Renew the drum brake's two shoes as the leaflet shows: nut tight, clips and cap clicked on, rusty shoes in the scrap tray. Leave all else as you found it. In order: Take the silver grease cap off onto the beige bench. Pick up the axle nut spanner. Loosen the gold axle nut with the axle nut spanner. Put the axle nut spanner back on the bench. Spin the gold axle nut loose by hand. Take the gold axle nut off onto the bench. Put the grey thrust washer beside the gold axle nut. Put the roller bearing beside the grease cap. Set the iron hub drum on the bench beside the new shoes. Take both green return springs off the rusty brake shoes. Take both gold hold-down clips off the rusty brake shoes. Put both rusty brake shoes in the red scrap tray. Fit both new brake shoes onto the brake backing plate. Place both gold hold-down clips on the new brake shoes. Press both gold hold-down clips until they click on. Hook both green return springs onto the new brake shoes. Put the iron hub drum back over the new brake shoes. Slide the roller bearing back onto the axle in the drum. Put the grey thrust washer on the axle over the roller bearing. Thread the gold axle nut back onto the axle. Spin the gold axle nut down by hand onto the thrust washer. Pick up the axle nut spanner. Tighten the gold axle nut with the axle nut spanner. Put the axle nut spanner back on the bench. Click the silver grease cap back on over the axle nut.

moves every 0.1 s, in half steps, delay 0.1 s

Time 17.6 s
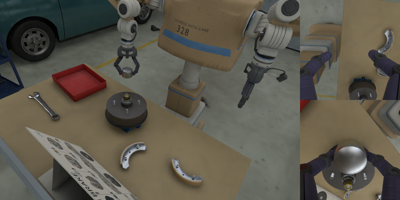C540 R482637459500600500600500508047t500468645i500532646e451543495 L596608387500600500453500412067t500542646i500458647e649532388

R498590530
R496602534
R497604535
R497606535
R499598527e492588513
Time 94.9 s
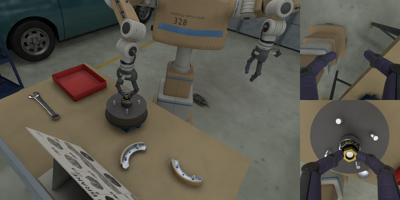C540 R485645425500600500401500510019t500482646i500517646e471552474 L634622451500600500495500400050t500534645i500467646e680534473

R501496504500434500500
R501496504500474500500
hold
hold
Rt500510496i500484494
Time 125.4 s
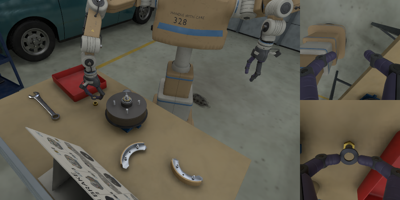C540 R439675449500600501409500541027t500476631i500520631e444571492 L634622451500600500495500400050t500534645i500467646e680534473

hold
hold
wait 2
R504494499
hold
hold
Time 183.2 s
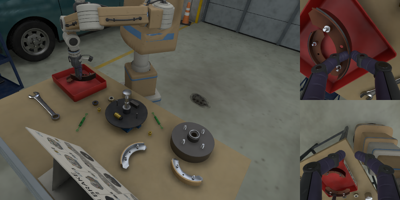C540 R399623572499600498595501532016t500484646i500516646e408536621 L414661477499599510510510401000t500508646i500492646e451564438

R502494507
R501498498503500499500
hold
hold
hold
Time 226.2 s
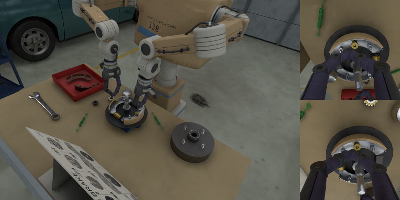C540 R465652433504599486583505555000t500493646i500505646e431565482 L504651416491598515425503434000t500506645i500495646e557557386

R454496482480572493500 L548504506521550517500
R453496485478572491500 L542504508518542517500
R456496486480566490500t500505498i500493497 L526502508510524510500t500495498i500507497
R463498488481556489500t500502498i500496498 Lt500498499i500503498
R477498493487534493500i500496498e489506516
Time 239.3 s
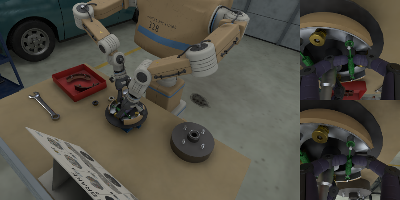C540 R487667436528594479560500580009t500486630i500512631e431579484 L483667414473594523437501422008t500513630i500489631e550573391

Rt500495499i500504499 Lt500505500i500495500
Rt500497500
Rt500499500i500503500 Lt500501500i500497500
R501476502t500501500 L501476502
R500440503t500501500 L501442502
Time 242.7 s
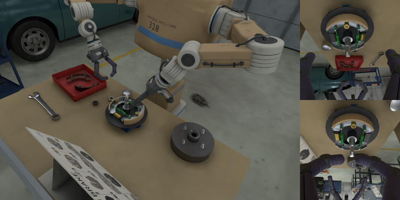C540 R464633439542585468560500580017t500483630i500517631e412563510 L504633407458585532439500421126t500574646i500426646e587558376

Rt500480514i500522515
Rt500458517i500542517
Rt500453510i500547510
Rt500469502i500531502
Rt500483497i500518497
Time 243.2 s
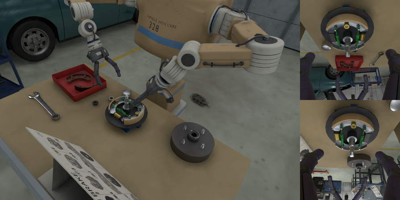C540 R464633439542585468560500580117t500432648i500567649e412563510 L504633407458585532439500421126t500574646i500426646e587558376

Rt500493498
hold
hold
B499505506
B498516520
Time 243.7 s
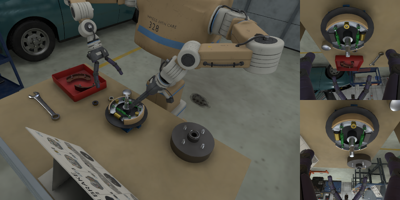C540 R464633439542585468560500580126t500425646i500574646e412563510 L504633407458585532439500421126t500574646i500426646e587558376

R507498500 B497529536
B495541552
B493550563
B491557571
B491558573
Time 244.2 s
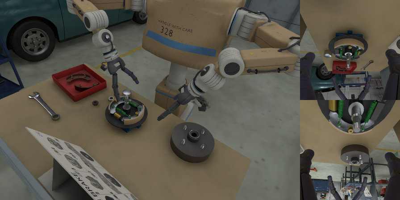C540 R496633415547585477544500590126t500425646i500574646e432563475 L542633392452585524455500410126t500574646i500426646e629558378

B491556571
B492552565
B494543555
B496532541
B497520525
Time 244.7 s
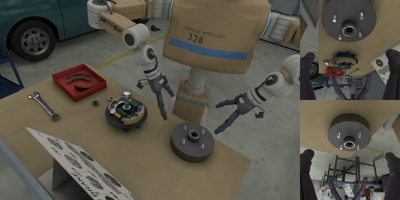C540 R534633398551585487525500597126t500425646i500574646e456563446 L584633384448584514474500403126t500574646i500426646e668558386

hold
hold
hold
hold
R506496501500500500500
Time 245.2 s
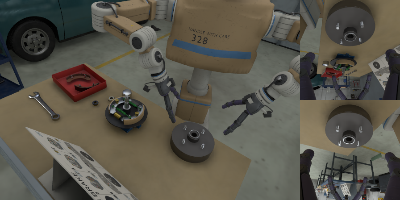C540 R539633396551585488523500597126t500425646i500574646e463563440 L588633384448585512477500403126t500574646i500426646e676558389

hold
hold
hold
R502536501 L499536502
R506578499 L499578502
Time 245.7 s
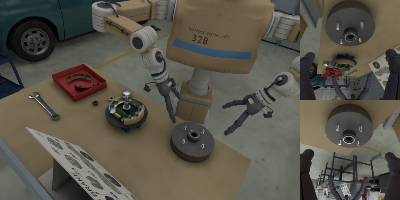C540 R539636396551585488523500597126t500425646i500574646e463564440 L588635384448585512477500403126t500574646i500426646e676560389

R508610498 L499612502
R508618498 L500618500
R506624501 L500624502
R508626500 L499624502e468574504
R510608500 L493608504
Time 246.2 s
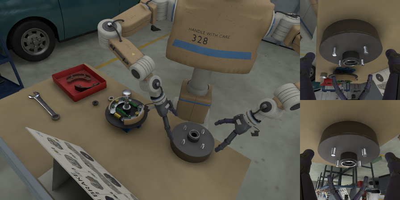C540 R541663395552585489522499597126t500425646i500574646e467579438 L588663384448585513476500403126t500574646i500426646e672575389

R516590498 L489590505
R522554497 L481556507
R528528495 L475528508
R528508495 L473506508
R524500496 L476500510
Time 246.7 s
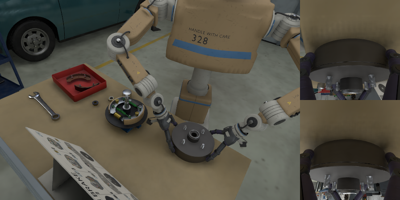C540 R546680394551585488523500597126t500425646i500574646e475591436 L584680385448585513477500403126t500575646i500425646e664587390

R516496498 L481496507500498500500
Rt500503502i500496502 Li500505503
R509494502t500505502i500494503 Lt500495502i500507503
Ri500493503 Lt500494502i500509504
R509494502t500508503i500489504 Lt500488505i500518507
R513494501t500516505i500477507 L487494507t500474507i500540509
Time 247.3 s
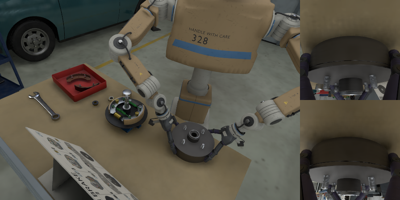C540 R547680393551585488523500597126t500422644i500579645e477592435 L582680385449585512478500403126t500578644i500420644e662588390

R518494500t500526507i500462508 L481494509t500459508i500562507
R524494498t500538508i500445507 L476494510t500453507i500571504
R528494497t500542508i500437505 L472494511i500570503
R532494496t500546507i500431503 L468494512
L466496512
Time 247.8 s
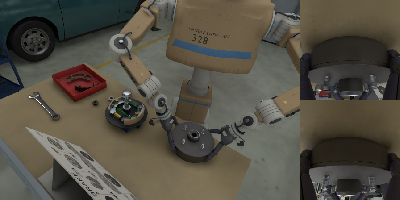C540 R547680393550586488523500597126t500423645i500577645e478592435 L582680385450586511478500402126t500576645i500421644e661587390

R534494496499498494500
Rt500546506
hold
R532494496
hold
L468496512
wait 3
R532490496 L468490512
R532482496 L468482512
R532470496 L468470512
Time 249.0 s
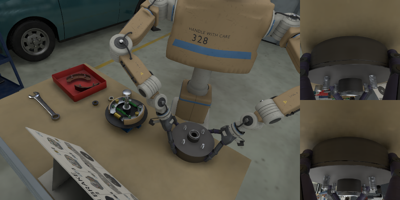C540 R547680393549586488523500597126t500424645i500577645e478591435 L582680385451586511478500402126t500576646i500421644e661587389

R532454496 L468454512
R534432496 L466432512
R534414496 L466414512
R536408496 L466410512
R535406494 L465408510
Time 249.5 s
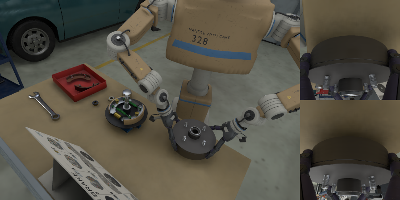C540 R547673393549587489523500597126t500424645i500577645e476587434 L582672385452587511478500402126t500576646i500421644e663583388

R533408492 L467408508
R533408492 L467406508
R533408492 L467410508
R532406495 L467408510
R532408495 L469408509
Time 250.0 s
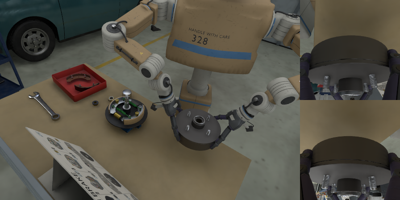C540 R547653393549587489523499597126t500424645i500577645e472575434 L582653385452587511478501402126t500576646i500421644e667570387

R532410495 L469410509
R532416495 L469416509
R532428495 L469430509
R530446495 L469446509
R532462495 L471462509
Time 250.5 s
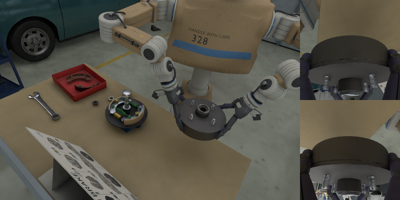C540 R547638393549587489523499597126t500424645i500577645e470568434 L582638385451587512478501402126t500576646i500421644e668563387

hold
hold
L469478509
B500498497
B500489486
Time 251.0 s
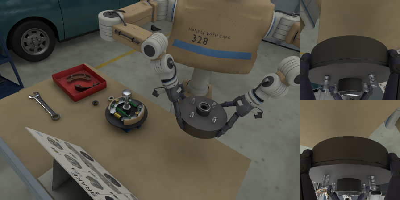C540 R547637393549587489523499597126t500424645i500577645e470568434 L582637385451587512478501402126t500576646i500421644e668562387

R528478495 B500477470
B500466454
B500457442
B500449433
B499444426
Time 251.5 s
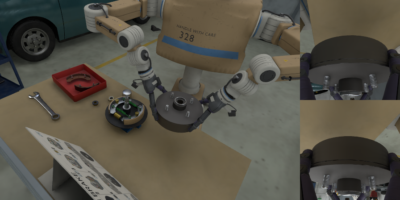C540 R515637406546587481539499592126t500424645i500577645e446568459 L548638392454587520462501407126t500576646i500421644e633562379

B499445426
B499447429
B499454439
B499462450
B500474466
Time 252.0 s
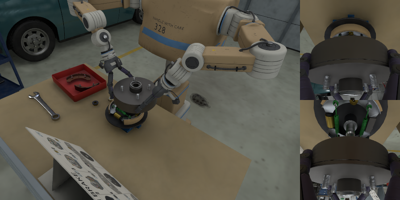C540 R478638430542586471558499581126t500424645i500577645e424568493 L507637410460587529443501418126t500576646i500421644e592562378

B500486481
hold
hold
hold
hold
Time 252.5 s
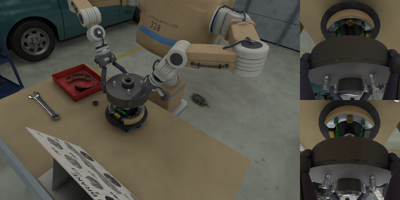C540 R472637435540587470562499578126t500424645i500577645e419568504 L500638413461587531439501421126t500576646i500421644e580562379

hold
hold
hold
hold
hold
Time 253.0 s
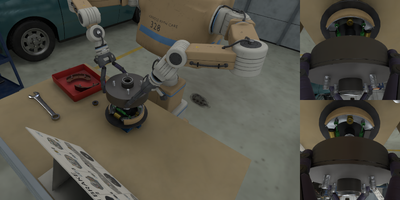C540 R472637436540587470562499578126t500424645i500577645e419568505 L500637414461587531439501421126t500576646i500421644e579562379

R525482483 L476482521
R523488484 L475488523
R522498483 L472496522
R522504483 L473504521
R524512481 L473512521
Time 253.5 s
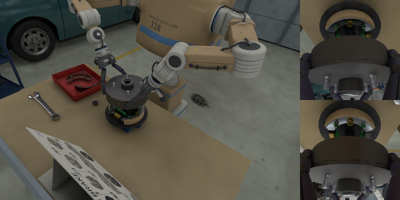C540 R471640436540587470562499578126t500424645i500577645e419569505 L499640414461587531439501421126t500576646i500421644e579564379

R526514482 L476516521
R526518482 L476518521
R528516481 L476516521
R528518481 L475516523
R528516481 L475516523
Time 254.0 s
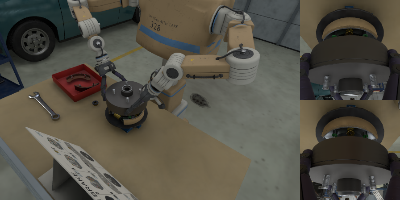C540 R471650436540587470562499579126t500424645i500577645e420575505 L499650414461587531439501421126t500576646i500421644e577570380

R526510482 L475510523
R526502482 L475502523
L475488523
R528480481
hold
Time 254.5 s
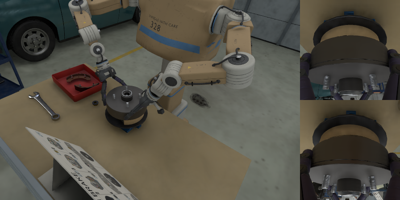C540 R471656436540587470562499579126t500424645i500577645e421579504 L499656414461587531439501421126t500576646i500421644e577574380

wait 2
R526478482 L475478523
R526480482 L473480524
R526484482 L473484524
R528486481 L475486523
R528486481 L475488523
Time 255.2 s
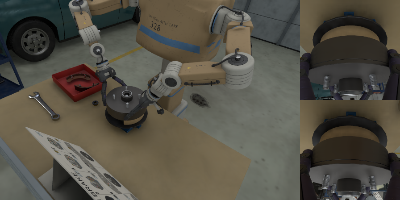C540 R471658436540587470562499579126t500424645i500577645e421579505 L499657414461587531439501421126t500576646i500421644e576575381

R528486481 L475488523
R527486479 L475488523
R528488481 L475488523
R530488479 L475488523
R530488479 L475488523
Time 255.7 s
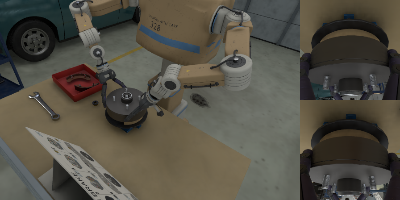C540 R471661436540587470562499578126t500424645i500577645e422581504 L499660414461587531439501421126t500576646i500421644e576577381

R530486479 L475486523
R530486479 L475488523
R530486479 L475488523
R530488479 L475488523
R530488479 L475488523
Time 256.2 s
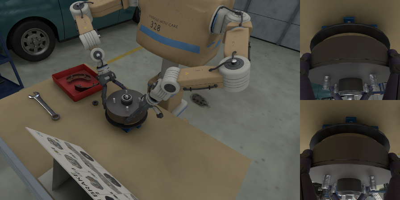C540 R471663436539587470562499578126t500424645i500577645e422583504 L499663414461587531439501421126t500576646i500421644e576578381

R530488479 L475488523
R530486479 L475486523
R530486479 L475486523
R530486479 L475488523
R530486479 L475488523
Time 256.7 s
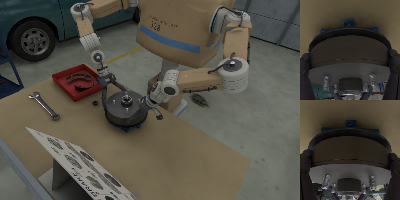C540 R471666436539587470562499578126t500424645i500577645e423585504 L499666414461587531439501421126t500576646i500421644e575580382

R530486479 L475488523
R530488479 L475488523
R530490479 L475492523
R501498502500500500500 L501498502500500500500
hold
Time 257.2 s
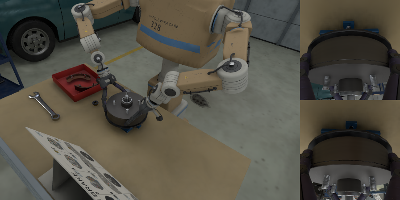C540 R471667436539586469562500578126t500424645i500577645e423585504 L499667414460586531439500421126t500576646i500421644e576581382

hold
Rt500540502i500436497 Lt500460503i500564499
hold
Rt500537503i500440498 Lt500462503i500561500
R514492492t500517503i500472504 L490494510t500483503i500529505
R508490497t500499500i500501500 L497490505t500501500i500500501
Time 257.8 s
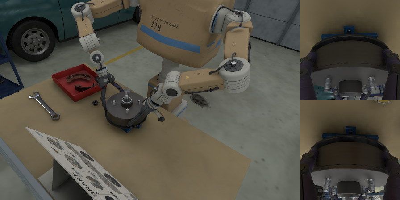C540 R469667438538587470562500578117t500433648i500567649e422585505 L501667412462587530439500420121t500568648i500430648e576581382

R498490504t500497500i500502500 L504490499t500502500i500499500
R487490513t500498500 L515490490
R481480518 L524484486
R482464516t500497499i500501499 L523472487t500502500
R484434515t500496499i500503499 L518440491t500503499i500498500
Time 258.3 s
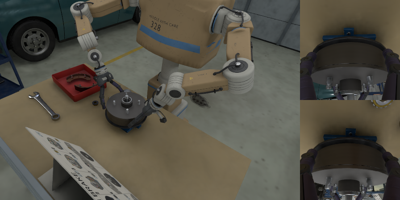C540 R466666439539587469562500578123t500430648i500570648e420584508 L503666410460587531439500421124t500570648i500429648e580580381

R484402515t500496499 L515406493t500503498i500498499
R468398530506500508500t500498499i500503499 L531394488495500494500
R442420553516500520500t500499499 L559406479490498485500t500502499i500499499
R420440570522500528500 L585422469487496477500
R413452577526498530500 L598436463485496474500e540428499
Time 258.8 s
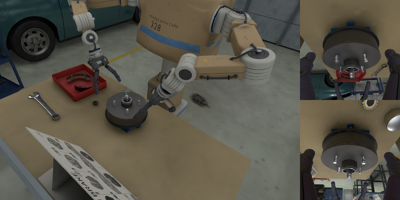C540 R456645448531591474562501578126t500426646i500573647e415567516 L514644406465590526440500420126t500574646i500427647e591563377

R411458578526498530500e496424514 L603442462483498472500
R411460578526500530500e501408514 L604444461482498474500
R414460575524500530500e510404513 L606442460482496474500e538436513
R424466568523500525500e513422510 L606446463483496472500e535422521
R444474549516500518500e511448504 L598446463483496472500e528414526
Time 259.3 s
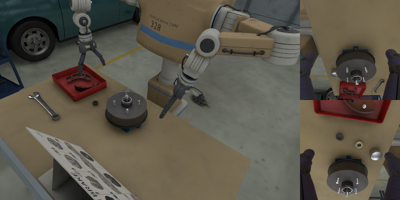C540 R435636466510599492562501578126t500426646i500574647e414551521 L537631396482598512443500418126t500575646i500426646e601550379

R476488524 L586452467484496477500e525424529
R493496508 L562464479489498483500e515448522
L531482491
L510494497498500494500
hold
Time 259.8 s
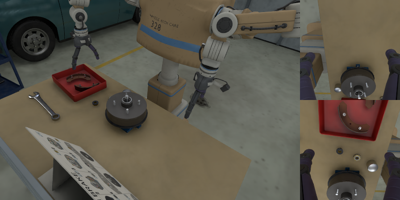C540 R428633472502600499562500578126t500426646i500574647e416544522 L555622389497600501445500417126t500575646i500426646e608535384

hold
L501498504500500500500
hold
B499501500
L501496502 B496507504
